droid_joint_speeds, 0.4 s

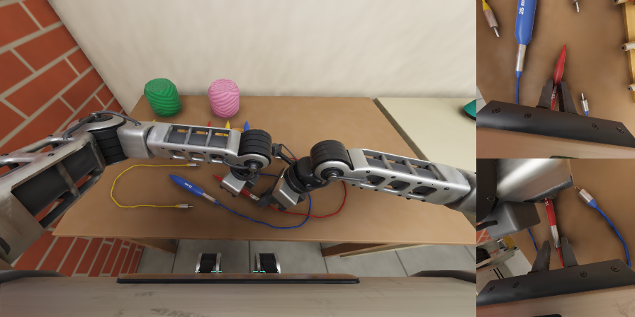R joints 46 52 -75 133 -115 65 19, 281 -70 27, -1 48 -88, 82 -50 -27, 22. L joints 67 10 -93 108 -120 105 156, 329 16 18, 13 23 -96, 86 -51 0, 13. Torso joints 388. Base. Head 0 54. Camera 113 0 451, 59 0 -81, 0 -100 0

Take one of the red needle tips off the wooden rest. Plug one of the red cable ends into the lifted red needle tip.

[0.07, 0.41, 0.14, 0.18, 0.34, -0.02, -0.31, 0.70, 0.01, 0.00, 0.01, 0.01, 0.01, 0.01, 0.00, 0.76, 0.000, 0.000, 0.000, 0.000, 0.00, 0.00]
